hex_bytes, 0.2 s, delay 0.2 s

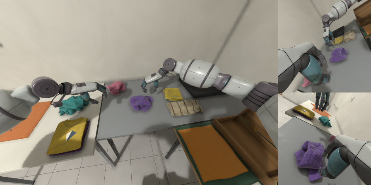R 82 492 566, -5 100 0, -99 -5 9, 41, tips 22 27 153, 30 88 155, 6 89 154. L -246 420 408, 24 95 21, -73 31 -61, 40, tips 21 -28 153, 30 -88 155, 6 -88 154. Base. Head -10 42. Camera 1414, 0 67 74, 100 0 0

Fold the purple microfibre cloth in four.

7FB7F9802800800800A7B800800800800800800800800800800800800800800800A8E800800800800800800800800800800800800800800
